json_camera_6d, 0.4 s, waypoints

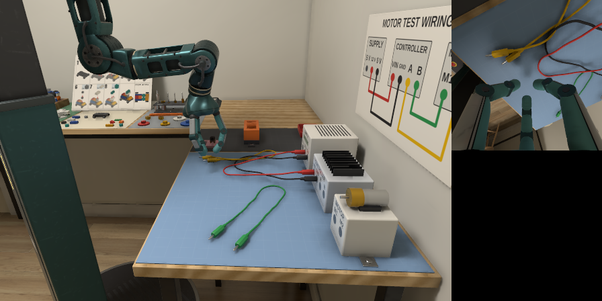R -50 -4 791, 15 98 13, 50 4 -87, 27, tips 0 -22 152, 19 11 152, -19 11 152. Base. Camera 364, -3 -92 -39
{"arm": {"position": [-0.050, -0.004, 0.791], "rotation": [0.853, -0.201, 0.481, 0.498, 0.041, -0.866], "gripper": 0.027, "thumb": [0.000, -0.022, 0.152], "index": [0.019, 0.011, 0.152], "middle": [-0.019, 0.011, 0.152]}, "base": [0.000, 0.000, 0.000]}

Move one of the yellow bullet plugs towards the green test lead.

{"arm": {"position": [-0.054, -0.015, 0.814], "rotation": [0.991, -0.092, 0.101, 0.125, 0.320, -0.939], "gripper": 0.027, "thumb": [0.000, -0.021, 0.152], "index": [0.018, 0.011, 0.152], "middle": [-0.018, 0.011, 0.152]}, "base": [0.000, 0.000, 0.000]}
